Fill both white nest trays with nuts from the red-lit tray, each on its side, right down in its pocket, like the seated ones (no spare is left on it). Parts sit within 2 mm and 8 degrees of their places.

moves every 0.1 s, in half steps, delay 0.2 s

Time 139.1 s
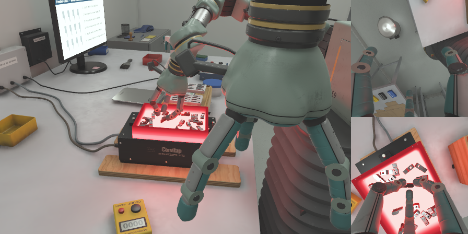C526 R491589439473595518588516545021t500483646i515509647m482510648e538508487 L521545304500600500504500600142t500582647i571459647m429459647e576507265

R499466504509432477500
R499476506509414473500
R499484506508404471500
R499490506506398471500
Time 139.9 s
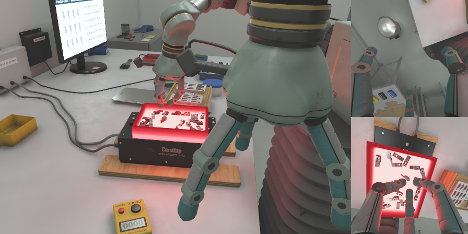C526 R491580440486599509532496595018t500483646i515509647m485509647e541503488 L521545304500600500504500600142t500582647i571459647m429459647e576507265

R499514504495412483500
R499518504494430487500
R499518504496446491500
R502516502497466495500
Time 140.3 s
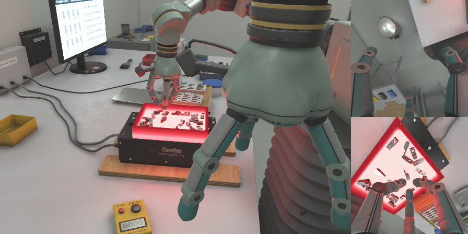C526 R490582440496600503476496597018t500483646i515509647m485509647e540505488 L521545304500600500505500600142t500582647i571459647m429459647e576507265

R504512503498480498500
R504508503
hold
hold
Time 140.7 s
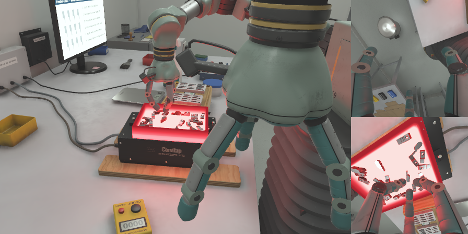C526 R490585440500600500453500588018t500483646i515509647m485509647e539508489 L521545304500600500504500600142t500582647i571459647m429459647e576507265

hold
hold
R506504499500510500500
R508510500500520500500
R508514500
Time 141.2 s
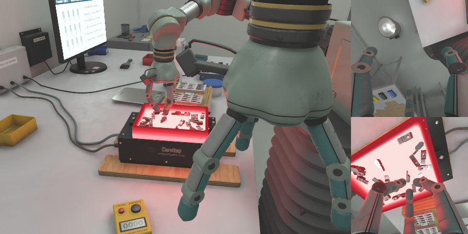C526 R490586440500600500452500588018t500483646i515509647m485509647e539508489 L521545304500600500504500600142t500582647i571459647m429459647e576507265

R506516501500512500500
R504518501
R502520500
R502516500
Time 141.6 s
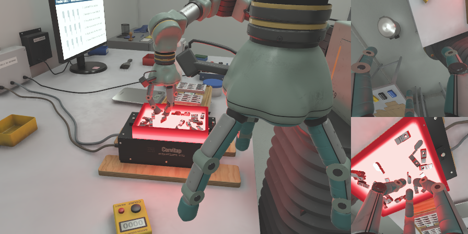C526 R491588440500600500459500591018t500483646i515509647m485509647e538509489 L521545304500600500504500600142t500582647i571459647m429459647e576507265

Rt500504500i496498500m504498500
R502504502i495497500m505497500
Rt500504500m505497500
Rt500504500i495497499m505497499
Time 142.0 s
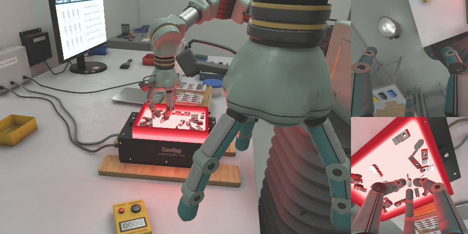C526 R491591439500600500460500592017t500484646i514508647m485508647e538511489 L521545304500600500504500600142t500582647i571459647m429459647e576507265

Rt500504500i495497499m505497499
Rt500504500i495497500m505497500
Rt500505500m500501500
Rt500505500i496497500m499501500
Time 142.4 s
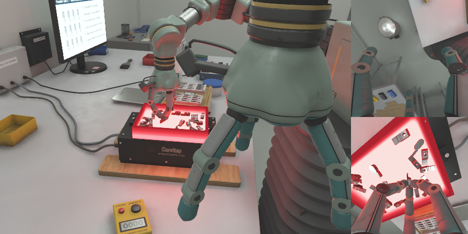C526 R491591439500600500460500592005t500489646i509505647m491505647e538511489 L521545304500600500505500600142t500582647i571459647m429459647e576507265

Rt500502500i498498499m502499499
Rt500504497i493495495m508495496
Rt500508495i488492492m513492493
R504500503t500510493i485490489m515491491
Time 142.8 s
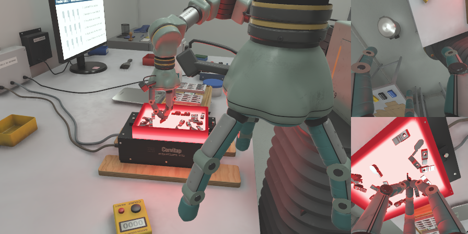C526 R491591439500600500460500592001t500492647i507505648m492505647e538511489 L521545304500600500504500600142t500582647i571459647m429459647e576507265

hold
hold
Rt500511494i485491490
hold
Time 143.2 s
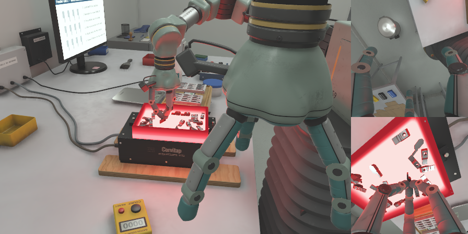C526 R491591440500600500460500592000t500491646i507504647m494503646e538511489 L521545304500600500504500600142t500582647i571459647m429459647e576507265

hold
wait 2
R502492500
R502482500
R502470500t500509496i487492492m512494493
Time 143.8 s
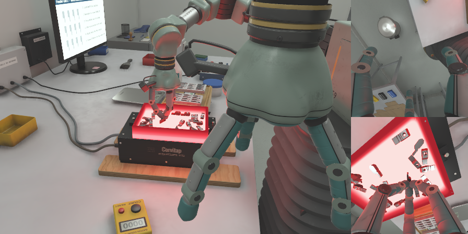C526 R491591440500600500460500592000t500492646i507505647m494502646e538511489 L521545304500600500504500600142t500582647i571459647m429459647e576507265

R502460502t500508496i489493493m509496494
R502462502
R504468503
R504478503
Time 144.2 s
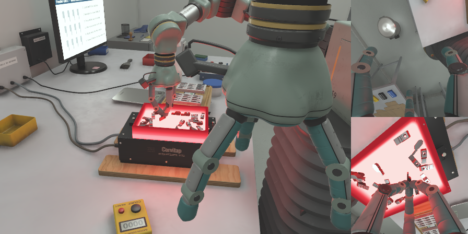C526 R491588439500600500460500592000t500492647i507505647m494502646e538509489 L521545304500600500504500600142t500582647i571459647m429459647e576507265

R502484502
hold
R502494500
Ri489492493m510495494
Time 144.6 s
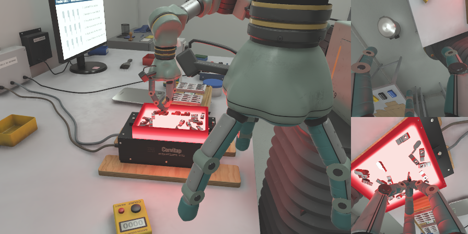C526 R491584440500600500460500592000t500492646i506505647m494503646e539507489 L521545304500600500504500600142t500582647i571459647m429459647e576507265

hold
Rt500509495i488492492m511495494
hold
R505486507498506500500m511494493
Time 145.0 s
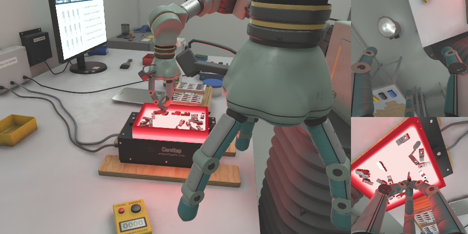C526 R491583439500600500460500592000t500492646i506505647m494503646e539507489 L521545304500600500504500600142t500582647i571459647m429459647e576507265

R507468516498516500500m512494493
R510452533500538500500i487491491
R514446554500564500500t500510495
R518450573500588500500
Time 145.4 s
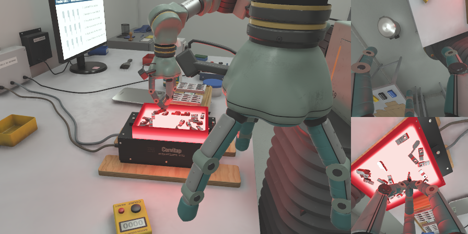C526 R491581440500600500463500593000t500492646i506505647m494503646e540506489 L521545304500600500504500600142t500582647i571459647m429459647e576507265

R522460586498606500500
R523468592500614500500
R524476594500618498500i486490490m513493491e546490558
R524482594500620498500e546494556
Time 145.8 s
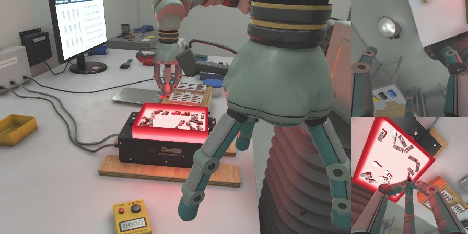C526 R494574450500600500505500600000t500492646i506505647m494503646e546502497 L521545304500600500504500600142t500582647i571459647m429459647e576507265

R524486594498620498500e546500556
R524492594500620498500t500511494
R524494594500620498500
R524498594500622498500
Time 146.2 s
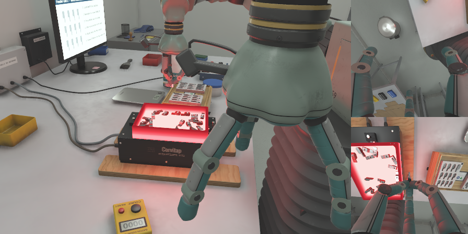C526 R497571465500600499566500575000t500492646i506505647m495502646e554501507 L521545304500600500504500600142t500582647i571459647m429459647e576507265

R524500594500622498500
R524502594500620498500
R524506594500620498500
R524510594500620498500e540534547
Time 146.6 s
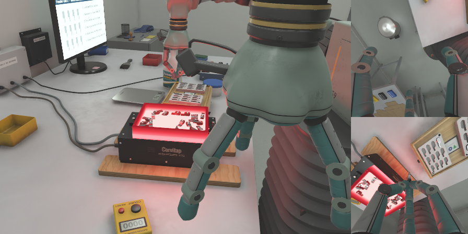C526 R501570480500600498599500517000t500492646i506505647m495502646e562503516 L521545305500600500504500600142t500582647i571459647m429459647e576507265

R524512594500620498500e538538544
R524516594501620496500
R524520594501620496500
R524524594501620496500
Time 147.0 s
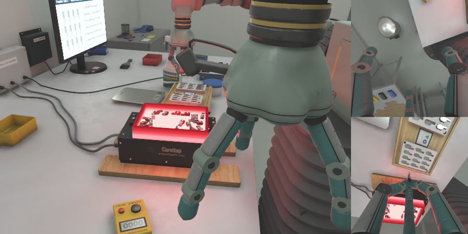C526 R505572496500600498587499451000t500492646i506505647m495502646e570508524 L521545305500600500504500600142t500582647i571459647m429459647e576507265

R525530592501622496500
R525536592503620496500
R525546592503620496500
R523556588503614496500
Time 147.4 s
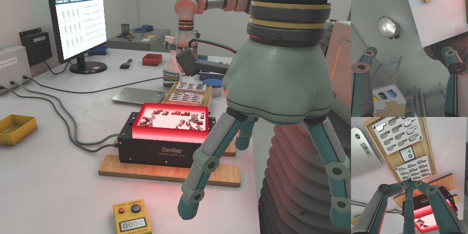C526 R508576511501600497537497407000t500492646i506505647m495502646e576513530 L521545305500600500504500600142t500582647i571459647m429459647e576507265

R519566579502602498500
R516568562500580498500
R512564541500554500500
R508550522500532500500e500516502
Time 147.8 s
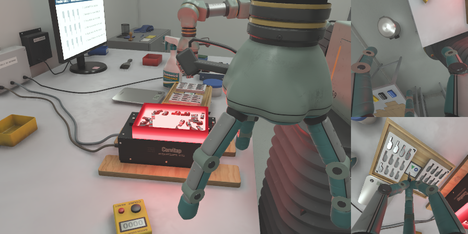C526 R512585525502600497474498403000t500492646i506505647m495502646e581520534 L521545305500600500504500600142t500582647i571459647m429459647e576507265

R504534509e496510499
R504518503
hold
hold
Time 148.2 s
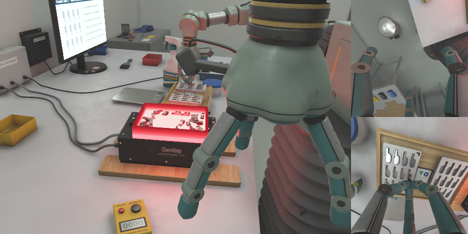C526 R513594531501600497451498413000t500492646i506505647m495502646e583525536 L521545305500600500505500600142t500582647i571459647m429459647e576507265

hold
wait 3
R501496496
hold
hold
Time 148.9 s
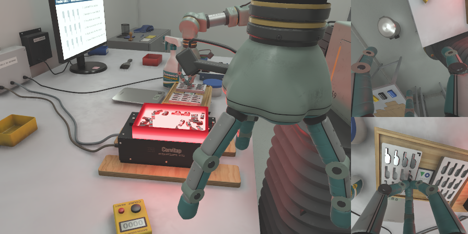C526 R513596531501600497451498413000t500492646i506505647m495502646e583525536 L521545305500600500504500600142t500582647i571459647m429459647e576507265

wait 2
R502500498500498502500
R502504498502496502500
R504508499
R504508499
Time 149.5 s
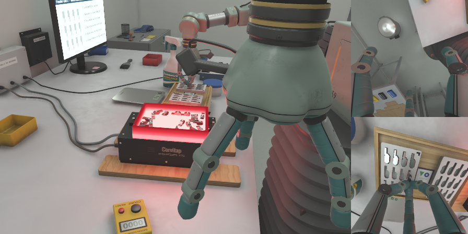C526 R513596531501600497451498413000t500492646i506505647m495502646e583525536 L521545305500600500505500600142t500582647i571459647m429459647e576507265

R502508498500498502500
R502508498
R502506498
R502504500500500500500
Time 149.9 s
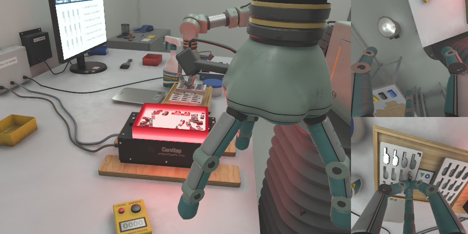C526 R513597530500600498452498412000t500492646i506505647m495502646e583526536 L521545305500600500504500600142t500582647i571459647m429459647e576507265

hold
hold
hold
Rt500510494m513494492
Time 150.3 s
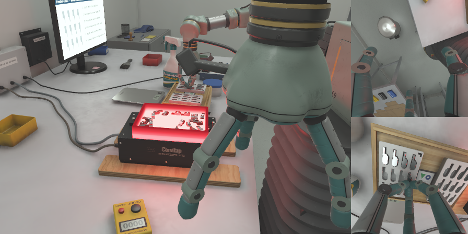C526 R513599531500600497453498412000t500492646i506505647m495502646e583526536 L521545305500600500504500600142t500582647i571459647m429459647e576507265

R502496498t500507496i491493493m508496495
Rt500500499i500498498m500501499
Rt500495500i506502500m494504501
Rt500495500m494504501
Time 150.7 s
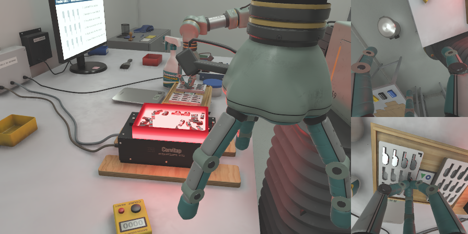C526 R513599531500600497453498412000t500491646i506505647m494502646e583526536 L521545305500600500504500600142t500582647i571459647m429459647e576507265

hold
hold
Rm499501500
Rt500496500i503502500m497502500
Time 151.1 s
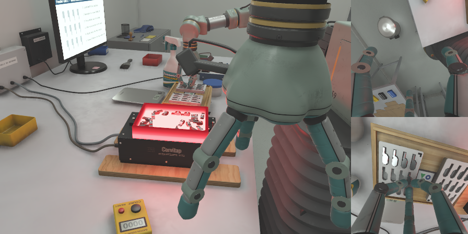C526 R513599530500600497453498412011t500486646i511507647m488506647e583526536 L521545305500600500504500600142t500582647i571459647m429459647e576507265

R502494498m497502500
R502490498
R502480498
R501470494500494500500i501500500
R500456467498464500500
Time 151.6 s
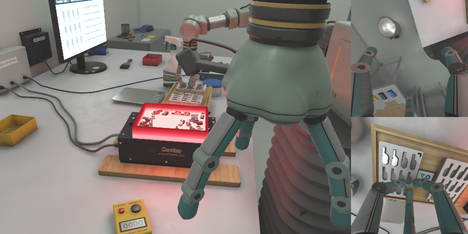C526 R513598530500600497453498412017t500483646i514508647m486508647e583526536 L521545305500600500504500600142t500582647i571459647m429459647e576507265

R498446436496430497500
R497448410495402495500
R498458398495388495500
R496468393493382495500
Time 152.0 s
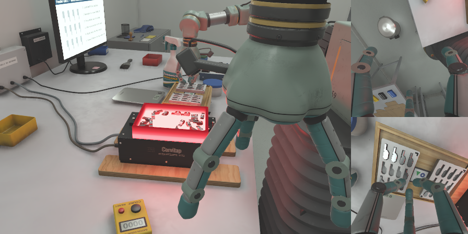C526 R513593526501600497467497406018t500483646i515508647m485508647e582524535 L521545305500600500504500600142t500582647i571459647m429459647e576507265

R497476391491382496500e450466466
R497480391487382495500
R497482391486382497500
R496484393484380499500
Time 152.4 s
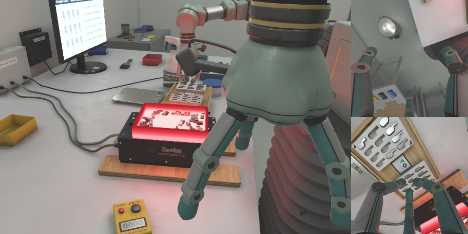C526 R512587510506600495530494405018t500483646i515508647m485508647e576519531 L521545305500600500504500600142t500582647i571459647m429459647e576507265

R496486393482380499500
R496486393480380498500
R497488391480382500500
R496490393478382500500
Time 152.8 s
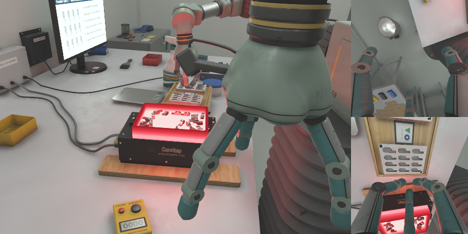C526 R511584492512599493582487445018t500483646i515508647m485508647e568514525 L521545305500600500504500600142t500582647i571459647m429459647e576507265

R497490391475382501500
R498492394473382501500
R496492393473384503500
R496494393471384502500
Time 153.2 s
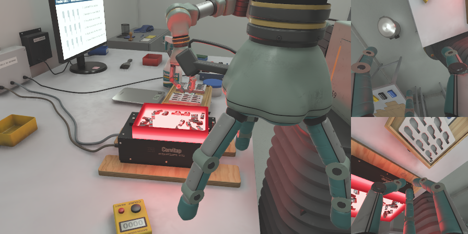C526 R510583474517598492598483509018t500483646i515508647m485508647e558512517 L521545305500600500504500600142t500582647i571459647m429459647e576507265

R496494393469384504500e444496430
R498496394467384504500
R498496396467386504500
R498500404469396504500
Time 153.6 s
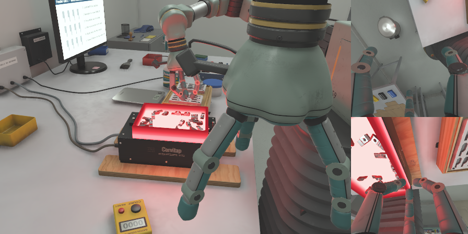C526 R509582457523597490571491570018t500483646i515508647m485508647e549512507 L521545304500600500504500600142t500582647i571459647m429459647e576507265

R498502416471408504500
R499502435475428503500
R499504451481446502500
R500504467487464502500
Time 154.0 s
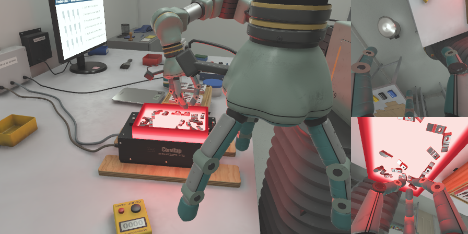C526 R508582440528595488519507598018t500483646i515508647m485508647e541512496 L521545304500600500504500600142t500582647i571459647m429459647e576507265

R501504482491478502500
R502502492
R502500498
hold
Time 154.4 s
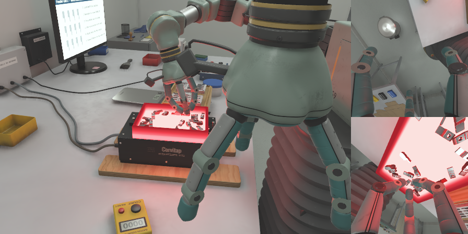C526 R508583433530595487494515599018t500483646i515508647m485508647e538514492 L521545304500600500504500600142t500582647i571459647m429459647e576507265

hold
hold
hold
R503498505
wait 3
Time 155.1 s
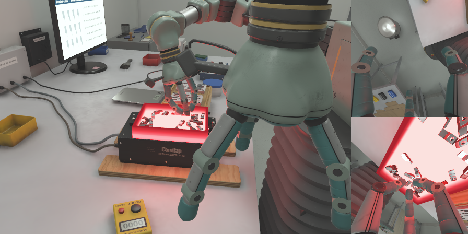C526 R508583433530595487492516598018t500483646i515508647m485508647e538514492 L521545304500600500504500600142t500582647i571459647m429459647e576507265

hold
R504520503500502500500
R502538502500504500500
R503544505
R501534504
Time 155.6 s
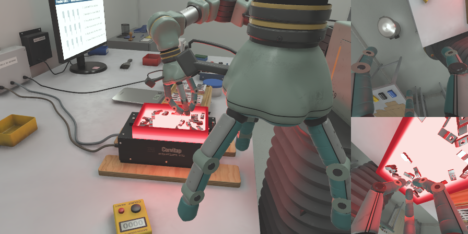C526 R508584433530595487492516598018t500483646i515508647m485508647e538515492 L521545304500600500504500600142t500582647i571459647m429459647e576507265

R499520504
R495508503
R493504505
R493502507i504502502
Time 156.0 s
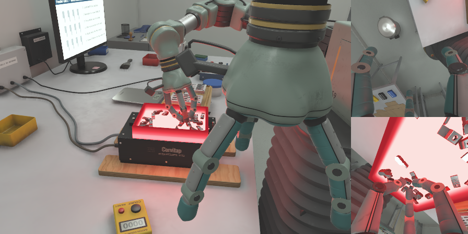C526 R507590434529595486494516598017t500483646i513507645m485508647e537518492 L521545304500600500504500600142t500582647i571459647m429459647e576507265

R491502506i505503503
R490502508i506504503
R491502506i507504503
R490500508i509505504
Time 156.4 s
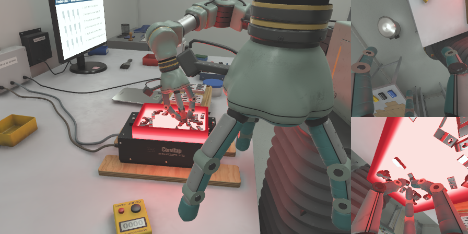C526 R506590434529595486494516598015t500483646i511506645m485508647e537519492 L521545304500600500504500600142t500582647i571459647m429459647e576507265

R491498506i510505504
R491492506i504502502
R493478505i498499499
R495466505
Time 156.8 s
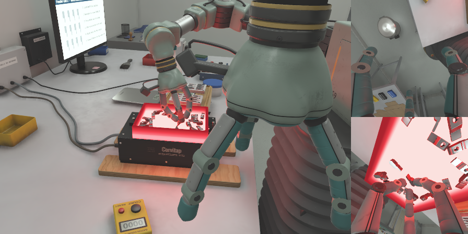C526 R504591435529595486494516598020t500483646i517510648m485508647e537519491 L521545304500600500504500600142t500582647i571459647m429459647e576507265

R499454504499494504500i497498499
R502446502500486510500
R506452501501470525500
R508462500503454535500
